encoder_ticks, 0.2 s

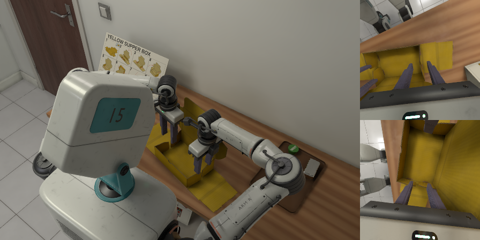R joints 116 24 -110 103 -69 73 -5, 429 -61 75, 3 5 -100, 98 -22 2, 48. L joints 106 30 -98 94 -76 89 -133, 471 123 87, 0 0 -100, 28 96 0, 48. Torso joints 222. Base. Camera -214 -386 1064, 58 38 -72, 56 -83 0
3365,2320,795,3217,1261,2882,1990,48,3251,2394,931,3121,1178,3060,533,48,222,0,0,2048

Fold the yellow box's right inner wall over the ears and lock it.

3355,2319,788,3213,1260,2879,1986,48,3238,2393,925,3121,1167,3048,533,48,221,0,0,2048
